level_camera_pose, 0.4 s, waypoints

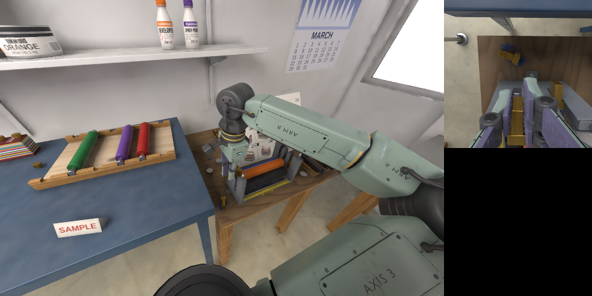R 27 378 328, -2 100 -1, -40 0 92, 10. Base. Head -15 39. Camera 1356, 0 64 77, 100 0 0
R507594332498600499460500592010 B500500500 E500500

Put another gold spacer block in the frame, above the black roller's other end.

R507601332498600499460500592000
